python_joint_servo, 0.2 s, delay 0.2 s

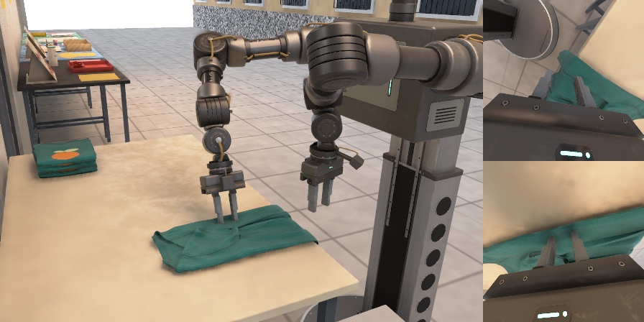R joints 89 19 -122 95 -37 1 77, 511 -67 19, 1 37 -93, -100 3 0, 30. L joints 99 3 -117 133 -64 -11 -38, 325 80 90, 0 0 -100, 96 28 0, 43. Torso joints 749. Base. Camera 938 866 583, -42 -83 -36, -90 44 1
right.servo_j([1.553, 0.327, -2.131, 1.664, -0.640, 0.020, 1.339])
right.gripper.move(0.030)
left.servo_j([1.729, 0.044, -2.039, 2.316, -1.120, -0.188, -0.667])
left.gripper.move(0.043)
torso.move(0.749)
base.move(0.000, 0.000, 0.000)

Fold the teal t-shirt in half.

right.servo_j([1.552, 0.326, -2.132, 1.662, -0.640, 0.020, 1.339])
left.servo_j([1.729, 0.045, -2.039, 2.315, -1.120, -0.188, -0.668])
